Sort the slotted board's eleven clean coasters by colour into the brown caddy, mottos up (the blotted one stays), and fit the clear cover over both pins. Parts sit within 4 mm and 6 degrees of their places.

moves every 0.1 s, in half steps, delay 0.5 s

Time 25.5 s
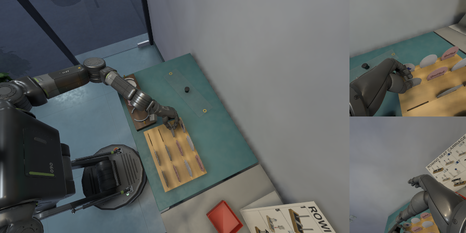C568 R508604220504514599600500496096t515488623i521606624m504606625r487607622l472604602e435659154 L493689313511590457408493461002t515462625i523445626m507445625r490460566l479461560e403654374

L498458504498500501500i498508497m500507497r500500497e508474505
L490444511499498510500r500500497l501499497e510460508
L479442518497496521500e511456510
L465454527495494529500r500500497l500500498
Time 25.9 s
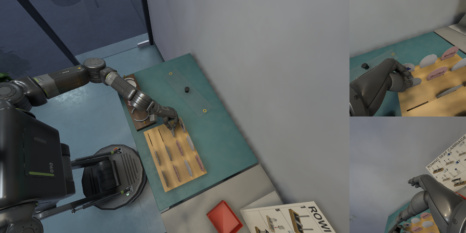C568 R507604220504514599600500496096t515488623i521606624m504606625r487607622l472604602e435659154 L493689313511590457408493461000t515460624i524447625m506447625r490460565l479461559e403653374

L456468535494494535500r500500497l500500498
L451480538493494538500
L450486537493494538500r500499497l500499498
L452492536495494537500
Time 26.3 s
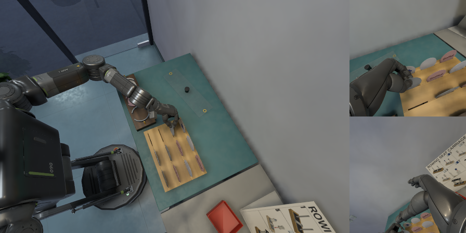C568 R507604220504514599600500496096t515488623i521606624m504606625r487607622l472604602e435659154 L492681315507590457409488461000t515459624i523447625m507447625r490460561l479460556e404647375

L452494536495494537500
L452498536493494538500r499499499l500499499
L452502536493496538500
L450508537495496537500
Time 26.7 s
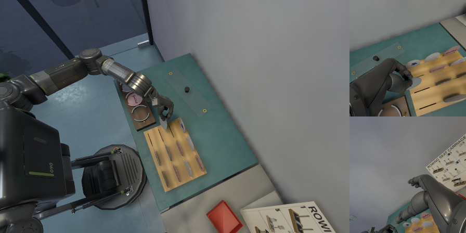C568 R507604220504514599600500496096t515488623i521606624m504606625r487607622l472604602e435659154 L482675322487587452417464457000t515459624i523447625m507447625r491460558l479460553e403641378

L448514538495494537500t501486495r500498499
L448526538495494537500
L452536536494494535500
L464544525496496524500
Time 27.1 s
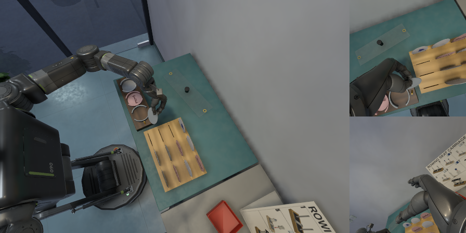C568 R507604220504514599600500496096t515488623i521606624m504606625r487607622l472604602e435659154 L471674329467578447432441456000t515459624i523447625m507447625r490458557l478459552e402639380

L476544515499498513500e490512504
L488528508
L495508503
hold
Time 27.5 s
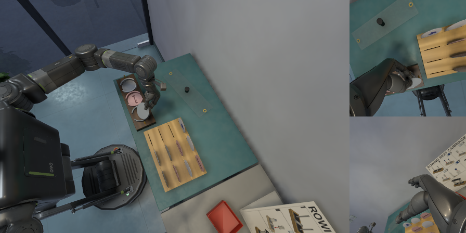C568 R507604220504514599600500496096t515488623i521606624m504606625r487607622l472604602e435659154 L460678336450564442452424457000t515459624i523447625m507447625r490457556l478458551e399641382

hold
L500516500496504505500
L500532500490508511500
L498540501488506515500
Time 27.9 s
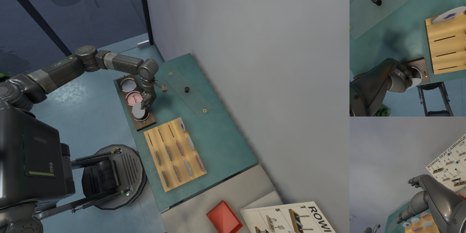C568 R508604220504514599600500496096t515488623i521606624m504606625r487607622l472604602e435659154 L456685339445559440460419457000t515459624i523447625m507447625r490457556l478458551e397643382

L499536503487502513500t501489496i499506498m499505498
L499528503487500513500t500496499i500502499m500502499
L497520502489500512500t500501500i500499500m500499500
L498512501493500507500t500501500i500499500m500499500
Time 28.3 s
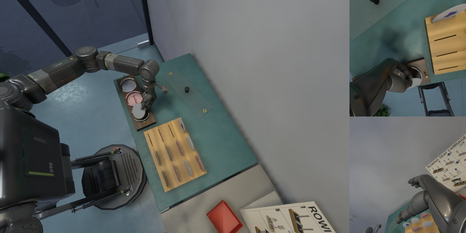C568 R507604220504514599600500496096t515488623i521606624m504606625r487607622l472604602e435659154 L456688339441555440462416461000t515459624i523447625m507447625r490457556l478458551e399645380

Lt500502500i500498500m500498500
Lt500502500i500498500m500497500
Lt500506500i500494500m500494500r500501501l500501501
Lr500501502l500502504
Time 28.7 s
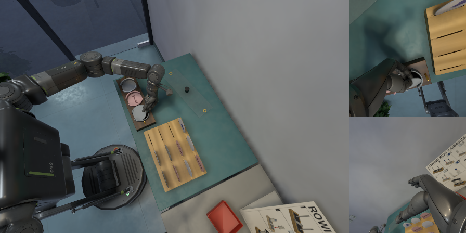C568 R508604220504514599600500496096t515488623i521606624m504606625r487607622l472604602e435659154 L456694339436543436471409469000t515460624i524446625m507446625r490457556l478458551e402648377

Lm500496500r500502506l500501503
L497498502i500498500m500495501r500501504l501502504
Li500498500m499495501r500502506l501501505
L499500503504500495500r500501505
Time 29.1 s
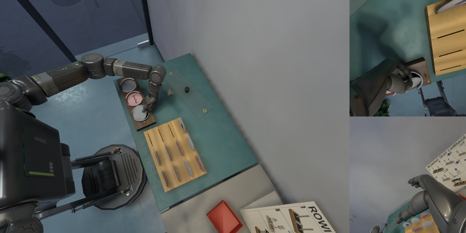C568 R507604220504514599600500496096t515488623i521606624m504606625r487607622l472604602e435659154 L456695339435541436471409470005t515463624i524443625m507443625r490457556l478459551e402649376

L502500506510500489500m499495501
L503500508514500484500
L503498508514500484500r500500501
L503498505519500481500m500497501
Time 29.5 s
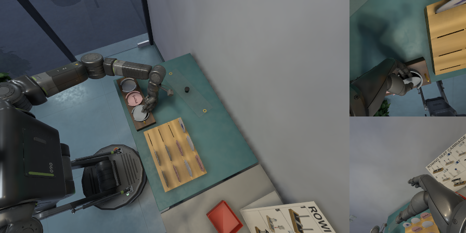C568 R507604220504514599600500496096t515488623i521606624m504606625r487607622l472604602e435659154 L456695339435541436471409470012t515467624i523439625m507441625r490459561l479461556e402649376

L504500507523500476500
L508500512523500476500m501497501
L514500517517500482500m501498501
L518494521513500487500
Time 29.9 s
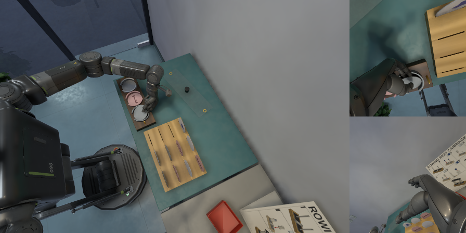C568 R507604220504514599600500496096t515488623i521606624m504606625r487607622l472604602e435659154 L457695340440553440463415463014t515467624i523439625m506438625r490460565l479461559e400648379

L521484522508500490500m500502500
L509476511506500491500
L493474497507500493500m500502499
L479490485e488492510
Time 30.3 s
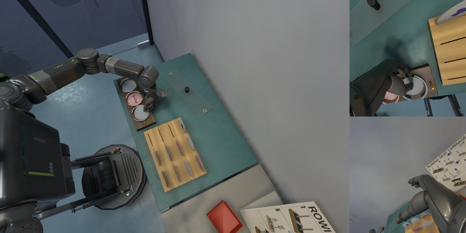C568 R507604220504513599600500496096t515488623i521606624m504606625r487607622l472604602e435659154 L460696342449570450450428451015t515467624i523438625m506436626r490460566l479461559e397646382

L474510478
L484502479500500496500
L503474482500502488500
L515450464500506478500
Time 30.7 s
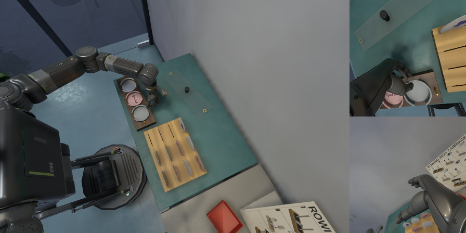C568 R508604220504514599600500496096t515488623i521606624m504606625r487607622l472604602e435659154 L462693345454576454446435447014t515467624i523438625m506438626r490460566l479461559e397644382

L522444434501510471500
L522450412502510466500
L522458405500510462500
L519468400500510462500e528502480
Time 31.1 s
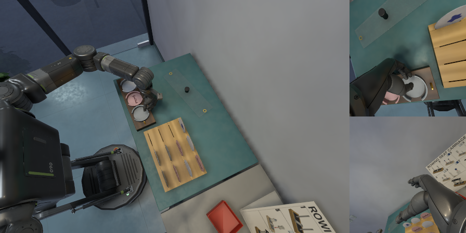C568 R507604220504514599600500496096t515488623i521606624m504606625r487607622l472604602e435659154 L460692340457578455443438446014t515467624i523438625m507438625r490460566l479461559e395644384

L516476399500510462500e532504475
L516480399500512462500
L517484397501512464500
L518494394501510464500
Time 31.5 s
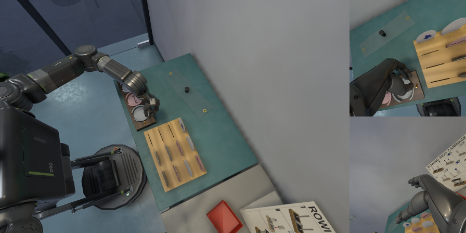C568 R507604220504513599600500496096t515488623i521606624m504606625r487607622l472604602e435659154 L466682324474587459426454450014t515467624i523438625m507438625r490460566l479461559e399643381

L516502395500508467500
L512510411499506477500e535520447
L509520435500504488500e526516455
L506518465e515512471
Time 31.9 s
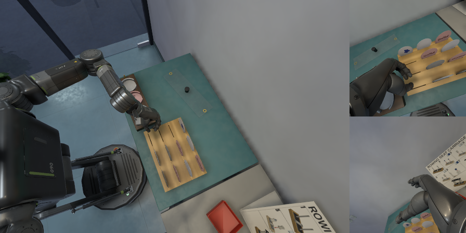C568 R507604220504514599600500496096t515488623i521606624m504606625r487607622l472604602e435659154 L471678302495592461413477457014t515467624i523438625m507438625r490460566l479461559e407644374

L500508488499500498500e507506488
hold
hold
hold
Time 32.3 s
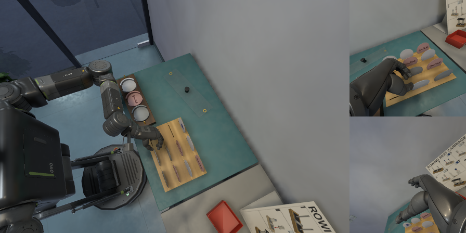C568 R507604220504513599600500496096t515488623i521606624m504606625r487607622l472604602e435659154 L475680283509592461408492461014t515467624i523438625m507438625r490460566l479461559e414649363

hold
L501514494
L502530489t500498500i500502500m500502500
L502536485t500496500i500504500m500505500
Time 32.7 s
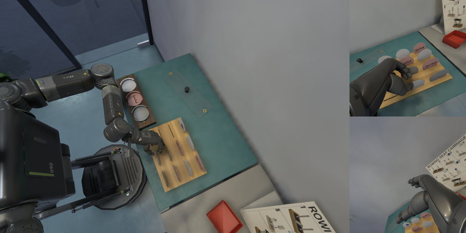C568 R507604220504514599600500496096t515488623i521606624m504606625r487607622l472604602e435659154 L475681281509591461408493462014t515467624i523438625m507438625r490460566l479461559e415650362

L501530487t500496500i500504500
L500518493t500496500i500505500m500505500
L499508498t500496500i500505500m500505500
Lt500496500i500505500m500505500
Lt500496500i500505500m500505500
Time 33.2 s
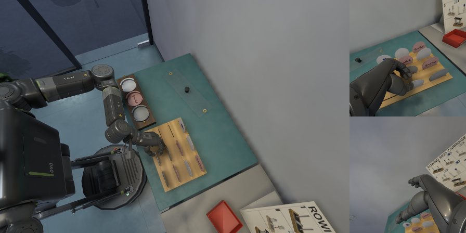C568 R507604220504514599600500496096t515488623i521606624m504606625r487607622l472604602e435659154 L475686279509591461408493461013t515467624i523439625m507439625r490460566l479461559e415653360

Lt500499500i500501500m500501500
L498494501t500493497i499503498m499502498r500500499
L498478501t501486494i498505497m499505496r500500497l500500498
L499460506t502483493i498507497m499507496l501500497
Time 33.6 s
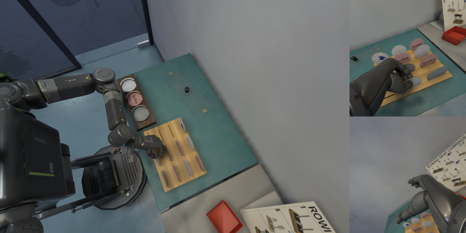C568 R507604220504514599600500496096t515488623i521606624m504606625r487607622l472604602e435659154 L476689278509591461408493462002t515462624i524445625m507445625r490460566l479461559e415654359

L492448529498498508500r500500497e502466518
L484448553497498514500r500500497l501499497e489462538
L474462578496496519500i499508497r500500497e472470556
L466478595496496524500r500500497l500500498
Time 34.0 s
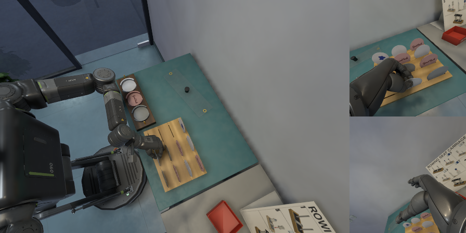C568 R507604220504514599600500496096t515488623i521606624m504606625r487607622l472604602e435659154 L476689278509591461408493461000t515461624i523447625m506447625r490460565l479461559e415654359

L462488605496496527500r500500497l500500498
L461492603496496527500
L461496603496496527500
L463496602494496528500i498507497r500499498l500499498
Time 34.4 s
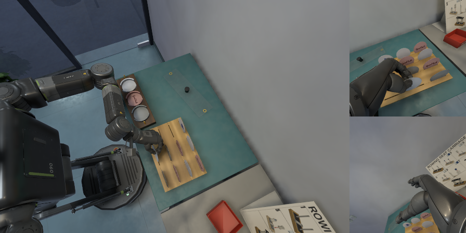C568 R507604220504513599600500496096t515488623i521606624m504606625r487607622l472604602e435659154 L474679285504591459409486461000t515459624i523447625m506447625r490460561l479461555e413647366

L463498602494496528500e444480545
L461500603495496529500
L461502603495496529500r499499499l500499499
L463502602495496529500
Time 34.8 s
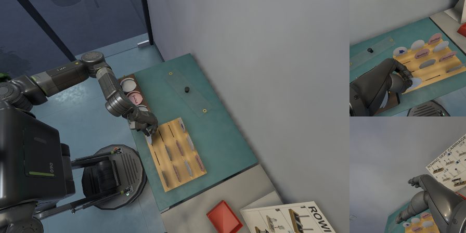C568 R507604220504514599600500496096t515488623i521606624m504606625r487607622l472604602e435659154 L465677306488589456415468458000t515459624i524447625m506447625r490460558l479460553e400644380

L463504602497494528500
L461504603496494527500r500498499
L460508601496496527500
L460510604496496527500
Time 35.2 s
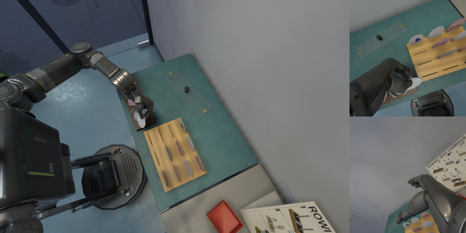C568 R507604220504514599600500496096t515488623i521606624m504606625r487607622l472604602e435659154 L457676328472583452425449457000t515459624i523447625m506447625r491459557l479459551e388641388

L460512604496496527500
L460512601496496524500e482486509
L461516599497498521500
L463518595497498518500
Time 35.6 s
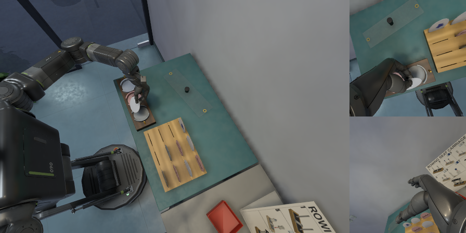C568 R507604220504514599600500496096t515488623i521606624m504606625r487607622l472604602e435659154 L449677349458574447439434457000t515459624i523447625m506447625r490458556l478459551e380639393

L471526573
L479526549
L487516525
L495504508
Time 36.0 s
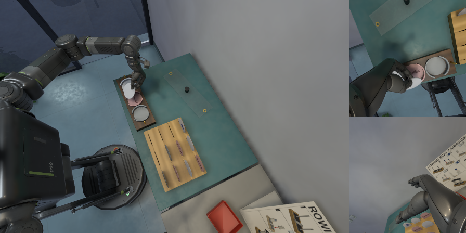C568 R507604220504514599600500496096t515488623i521606624m504606625r487607622l472604602e435659154 L440680371447563443453422458000t515459624i523447625m506447625r490457556l478459551e375637395

hold
hold
hold
Lt501486495
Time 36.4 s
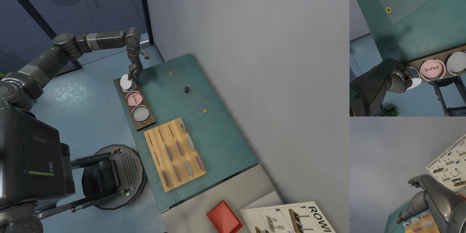C568 R507604221504514599600500496096t515488623i521606624m504606625r487607622l472604602e435659154 L434685385443558442459419459000t515459624i523447625m506447625r490457556l478459551e373638395

hold
L501500497
hold
hold
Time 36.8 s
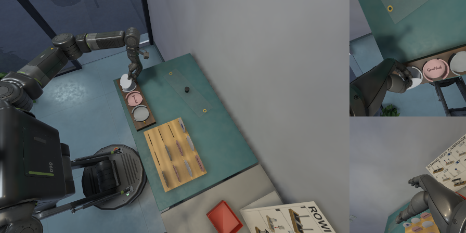C568 R507604221504514599600500496096t515488623i521606624m504606625r487607622l472604602e435659154 L434685385443559442459419458000t515459624i523447625m506447625r490457556l478459551e373638395

L498498501
hold
L498506501498500504500
L498520501494500506500
L498532501490500511500
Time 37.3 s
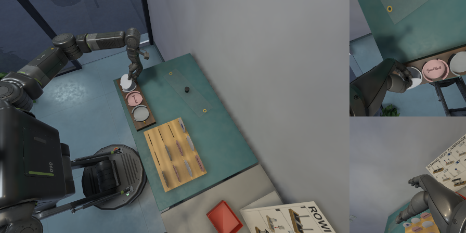C568 R507604221504514599600500496096t515488623i521606624m504606625r487607622l472604602e435659154 L434685385443559442458419458000t515459624i523447625m506447625r490457556l478459551e373638395

L499534503489500512500
L501532502487500513500t501493497i499504498m500504498
L500526500487500513500t501500500i500501500m500501500
L500518500489500509500t500501500i500499500m500499500
Lt500501500i500498500m500498500
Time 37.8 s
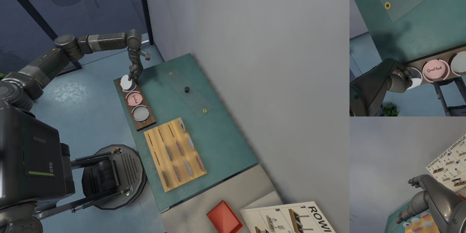C568 R507604220504514599600500496096t515488623i521606624m504606625r487607622l472604602e435659154 L434689385441554440462416462000t515459624i523447625m506447625r490457556l478459551e376640394

Lt500502500i500498500m500497500
Lt500502500i500497500m500497500
L497498499500500500500t500506500i500494500m500494500r500502504l500500502
Lt500505500l500501503
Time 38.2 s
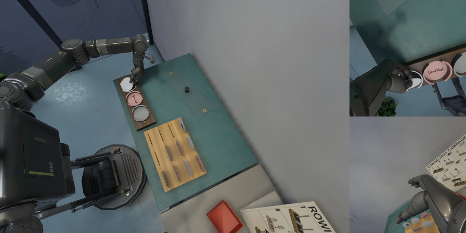C568 R507604221504514599600500496096t515488623i521606624m504606625r487607622l472604602e435659154 L435694385437543436470410470000t515461624i524446625m506447625r490457556l478459551e382643391

Lr500502507l501502506
L498498501l500501503
L498498501503500498500m500498501
L502500503513500487500r500500502l500500502
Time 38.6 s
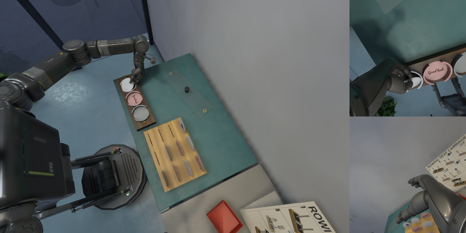C568 R507604221504514599600500496096t515488623i521606624m504606625r487607622l472604602e435659154 L434694385436542435470409470006t515464624i524443625m506443625r490457556l478459551e382643391

L504500507523500476500m500498501r500500502
L504500507528500473500r500500502
L504502507526500474500r500500502l500500502
L510502512521500477500
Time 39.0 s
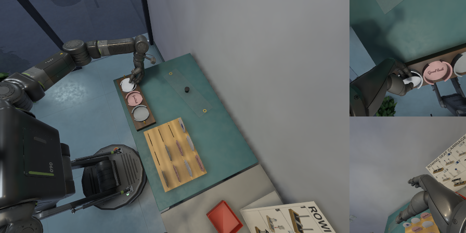C568 R507604220504514599600500496096t515488623i521606624m504606625r487607622l472604602e435659154 L434694385436543436470410469013t515467624i524439625m506440625r490459563l478460556e382643391

L516498518515500483500e487488506
L521488522510500489500l501500501
L518480521509500492500
L503476505507500493500
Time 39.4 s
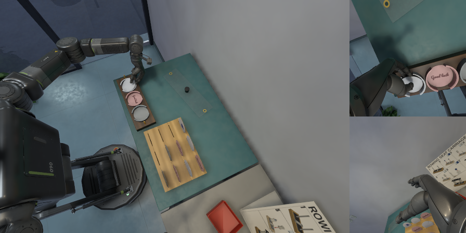C568 R507604221504514599600500496096t515488623i521606624m504606625r487607622l472604602e435659154 L436696387446564446455423454014t515467624i524439625m506438626r490459565l478460558e373642394

L488478489506500494500
L477498479
L478512476501500497500
L497496476501500494500
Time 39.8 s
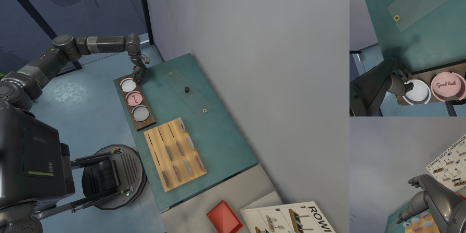C568 R507604221504514599600500496096t515488623i521606624m504606625r487607622l472604602e435659154 L440695391452574452448432448014t515467624i524439625m506438626r490459566l479460559e372639395

L518472472501502490500
L537458450500504486500
L545460426499506484500
L548464412500506481500
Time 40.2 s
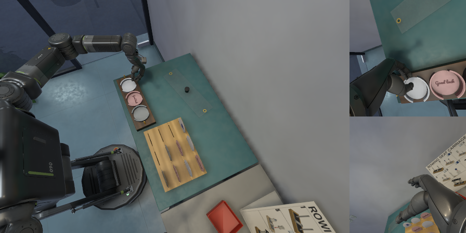C568 R507604220504514599600500496096t515488623i521606624m504606625r487607622l472604602e435659154 L437694388455577454446436446014t515467624i524439625m506438626r490459566l479460559e367639396

L548470408499506479500e531500492
L549474405499506477500e534502490
L549478402499506477500e539506487
L546482402499506477500
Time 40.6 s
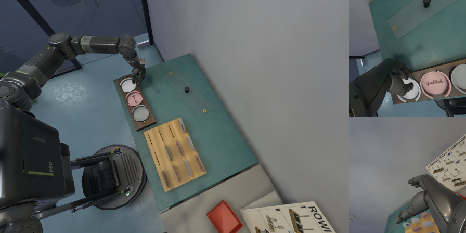C568 R507604221504514599600500496096t515488623i521606624m504606625r487607622l472604602e435659154 L444687378461581456439442447014t515467624i524439625m506438626r490459566l479460559e369639396

L545484403499506477500
L545484400499506477500
L544486401499506477500
L544490401499508477500
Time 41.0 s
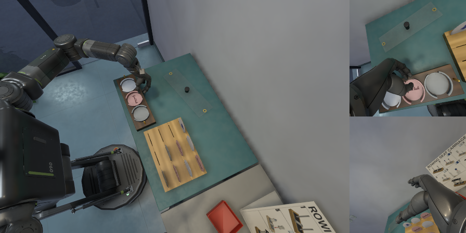C568 R507604220504514599600500496096t515488623i521606624m504606625r487607622l472604602e435659154 L455682357473586458428452450014t515467624i524439625m506438626r490459566l479460559e377639394

L545492403499508477500e554512466
L544492401499506477500
L542492402499504477500
L543496399498506478500
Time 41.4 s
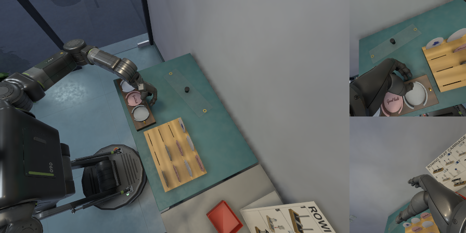C568 R507604220504514599600500496096t515488623i521606624m504606625r487607622l472604602e435659154 L466679336486590459418466454014t515467624i524439625m506438626r490459566l479460559e388642388

L542500402499506479500
L542506402501504483500e557514437
L538508407500504486500e552510436
L531514426499502491500e541510445
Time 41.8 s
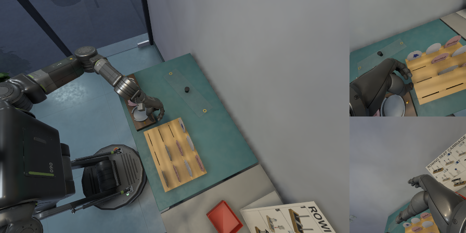C568 R507604220504514599600500496096t515488623i521606624m504606625r487607622l472604602e435659154 L476678315499591459412480458014t515467624i524439625m506438626r490459566l479460559e400646380

L520516449
L508512476
hold
L497498502
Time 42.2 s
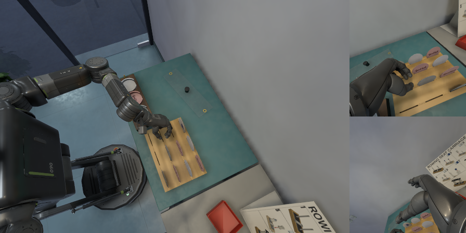C568 R507604220504514599600500496096t515488623i521606624m504606625r487607622l472604602e435659154 L486679294508591459408491461014t515467624i524439625m506438626r490459566l479460559e412649367

hold
hold
hold
hold
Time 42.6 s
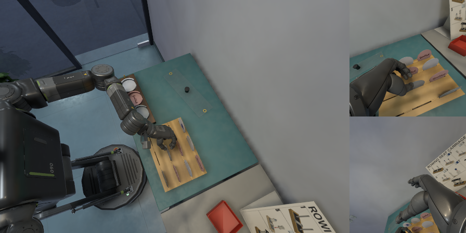C568 R507604220504514599600500496096t515488623i521606624m504606625r487607622l472604602e435659154 L489682287510591459408492461014t515467624i524439625m506438626r490459566l479460559e415650361

L497498502
hold
hold
L498500501
L500514496
